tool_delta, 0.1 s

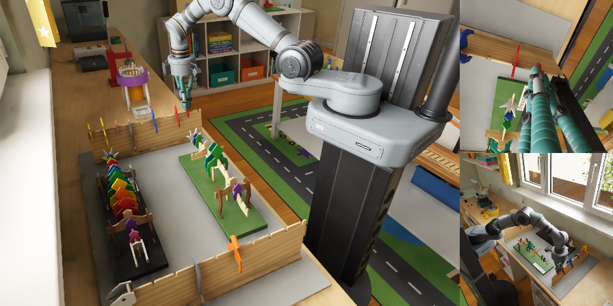R -176 537 1135, 0 100 0, 6 0 100, 8. Base. Camera 710, 0 56 83, 100 0 0

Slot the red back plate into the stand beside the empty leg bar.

R500500471500500500492 B500500500
